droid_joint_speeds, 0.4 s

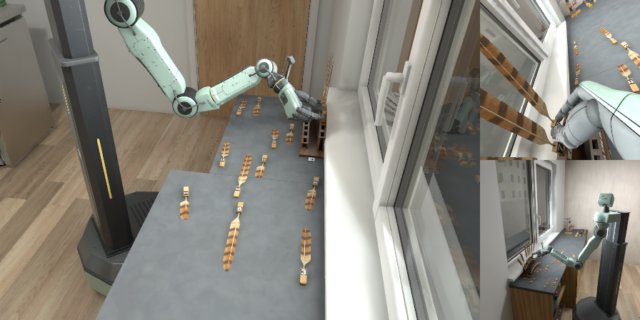R joints 32 22 100 -35 -75 130, 613 -468 909, 79 -48 -38, -61 -69 -38, 4, tips 19 39 148, 22 69 150, 8 54 76, -14 52 67. Torso joints 526. Base. Camera -317 -1499 1643, 41 71 -57, 87 -50 1

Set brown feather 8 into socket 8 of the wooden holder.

[-0.01, -0.02, -0.03, -0.01, 0.03, 0.03, 1.00, 0.000, 0.000, 0.000, 0.000, 0.000, 0.000, 0.000, 0.000, 0.000, 0.000, 0.000, 0.000, 0.000, 0.000, 0.000, 0.000]
